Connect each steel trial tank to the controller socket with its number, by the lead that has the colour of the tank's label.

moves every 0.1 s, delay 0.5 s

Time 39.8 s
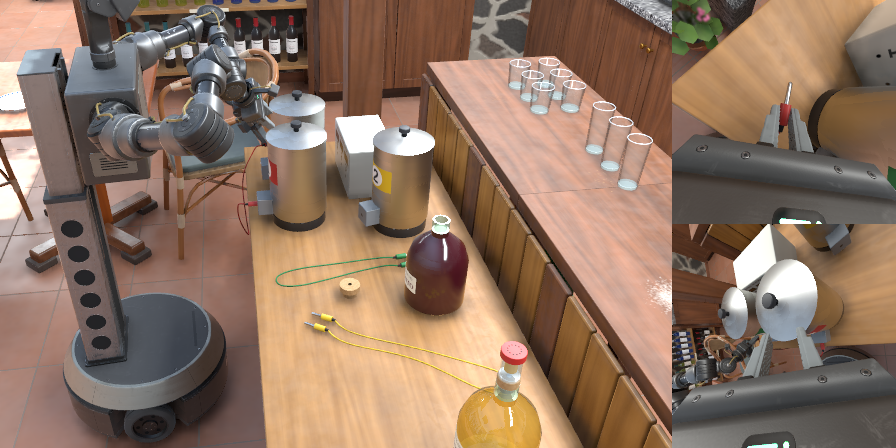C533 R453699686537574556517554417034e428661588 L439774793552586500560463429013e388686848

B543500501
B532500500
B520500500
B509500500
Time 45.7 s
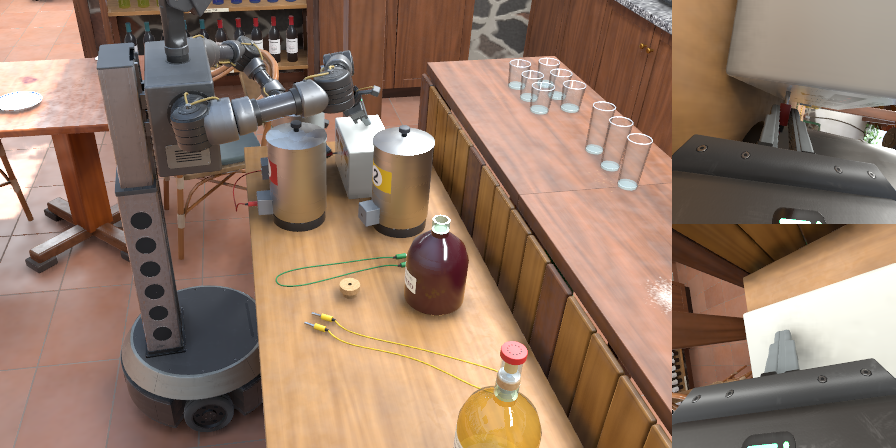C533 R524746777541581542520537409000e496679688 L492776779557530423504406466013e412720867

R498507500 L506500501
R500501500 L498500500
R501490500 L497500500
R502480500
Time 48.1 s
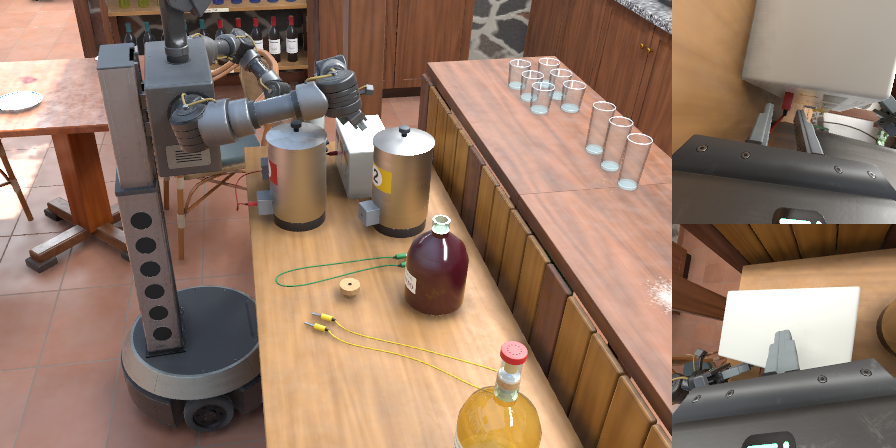C533 R517738751540579546548525416000e500670662 L489773787558539428509410458029e407714871

R487508488487510513500e494486522 L510493521519496505500
R489507489487509511500e491480524 L514488521519496504495
R492504491489508508500e490479522 L518484521519497503500
R495502495493505505500e493487516 L522479520520497503495
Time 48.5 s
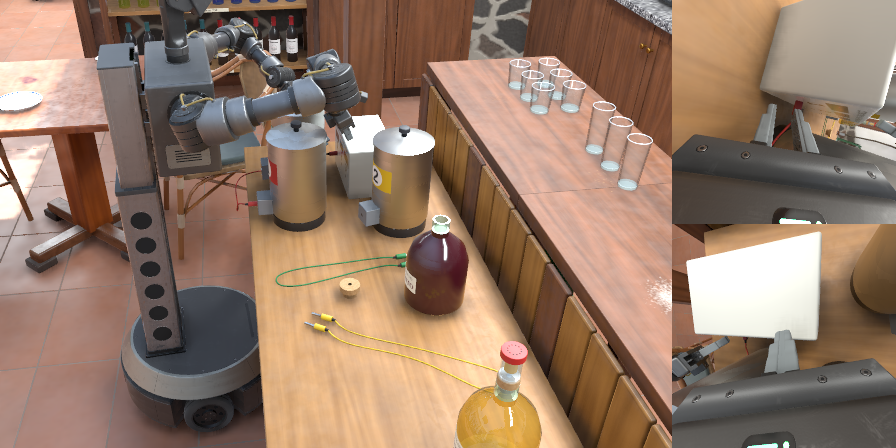C533 R507741739527591531535521409000e498664659 L489773794557560444518424437023e408705872

R498501498497502503500e496493508 L528474518520498503500
L534469514519498502492
L538465509518499502500
R500500500500500500500 L539461504516500501500
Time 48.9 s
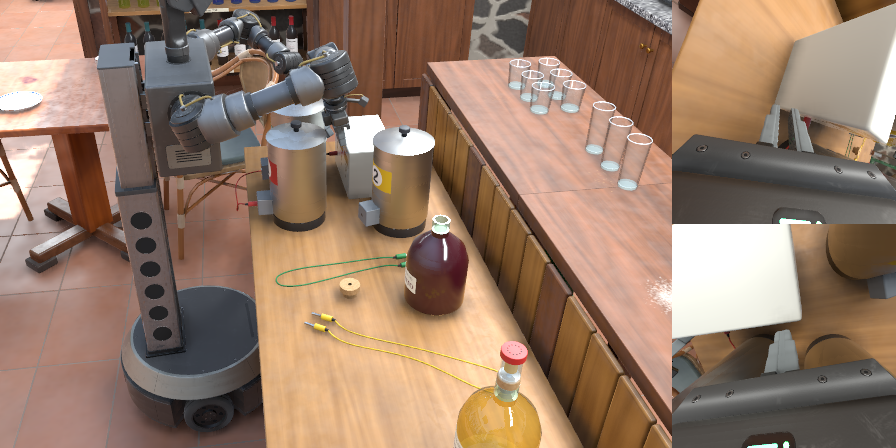C533 R503743734515598512520509402000e496659667 L494769803555575464526443422014e414696871

L539460501514501501500e534464466
L540462496512502501500e532468464
L541467489510503501500e531472461
L543475480509505500500
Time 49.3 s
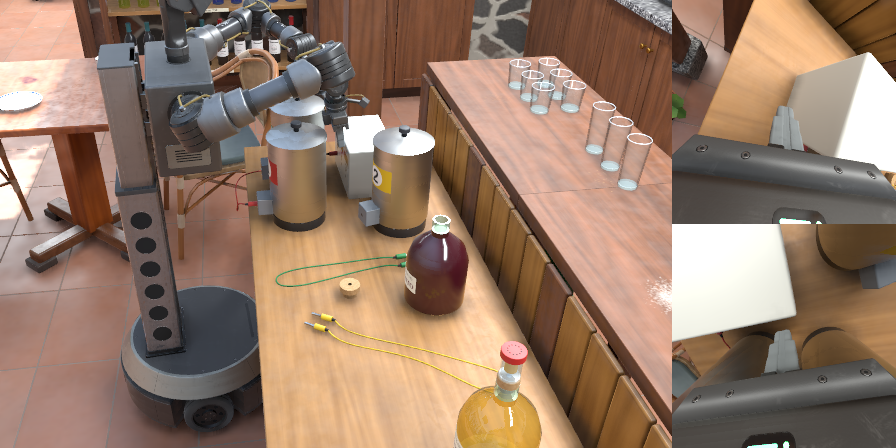C533 R502744733511599507517505402000e494655671 L505759810554583486529466411000e426683865

L542487472509506501500
L538499468508506502500
L530507469507505502500
L522509476505504501500
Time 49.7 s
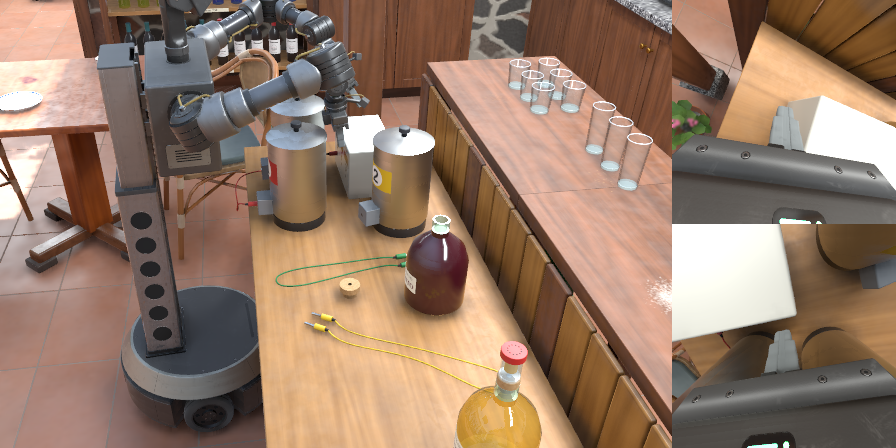C533 R502744734511599507517505402000e494655671 L519745810552585500528482406000e440670852

L513508483503503501500
L507505492502502501500
L502502497501501500500
hold
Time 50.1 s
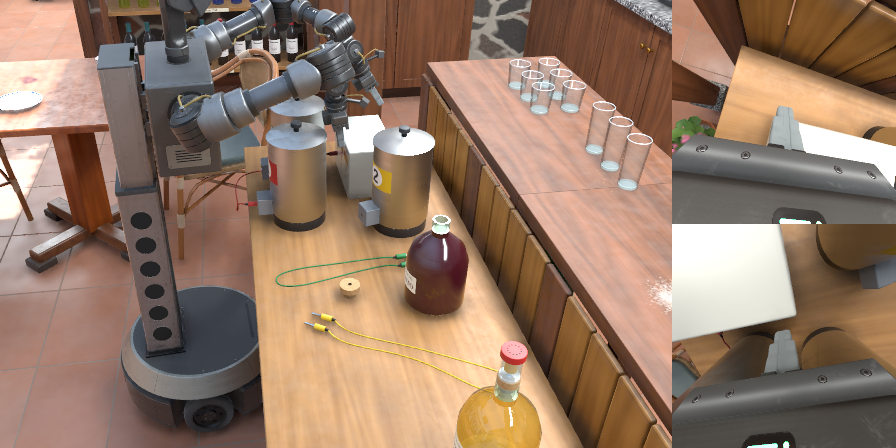C533 R502744733511599507517505402000e494656671 L535739801551586506521494402000e454664833

hold
hold
R501507499 L502507500
R501514499 L504514500
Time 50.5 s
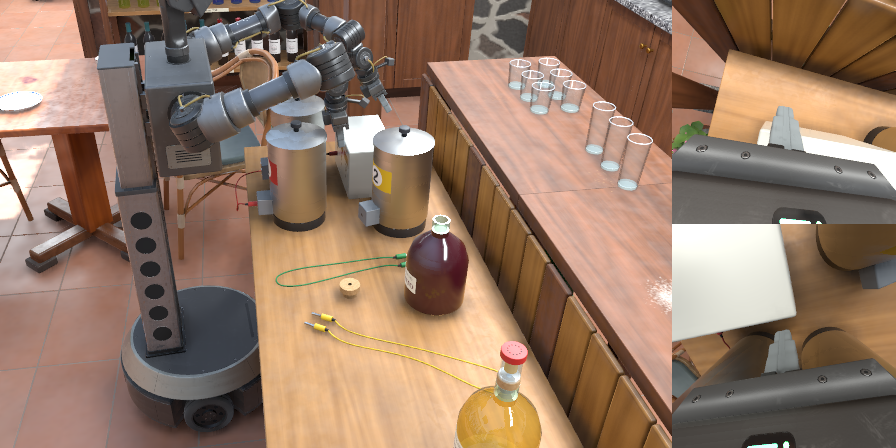C533 R502744733511599507517505402000e494656671 L542742793549587508517500401000e461666823

R501521500 L504521500500499500500
R501522501 L502522500
R502518500 L497518500
R503511500 L494511500
